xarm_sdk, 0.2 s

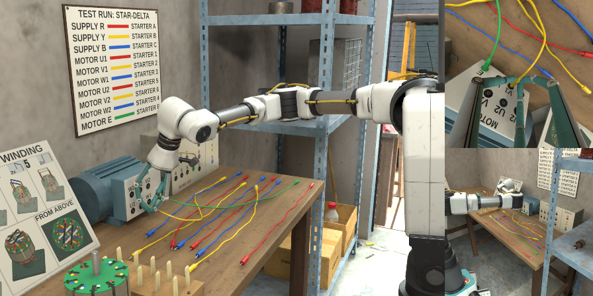R 718 -32 53, 36 -3 -93, -7 100 -5, 4, tips 0 -12 197, 5 5 199, -3 6 197. Base. Camera 74 900 533, 40 -88 -27, -91 -41 -1
arm.set_servo_cartesian([718.1, -31.8, 52.7, -176.7, 20.6, -174.7])
arm.set_gripper_position(19)
arm.move_thumb(0.0, -12.1, 197.4)
arm.move_index(4.7, 4.8, 198.7)
arm.move_middle(-3.0, 5.6, 196.8)
base.move(0.0, 0.0, 0.0)

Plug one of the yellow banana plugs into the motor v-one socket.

arm.set_servo_cartesian([727.1, -32.4, 53.6, -176.6, 20.8, -174.6])
arm.set_gripper_position(260)
arm.move_thumb(0.0, 19.7, 182.8)
arm.move_index(-36.5, -21.0, 171.1)
arm.move_middle(32.2, -18.3, 173.6)
base.move(0.0, 0.1, 0.0)
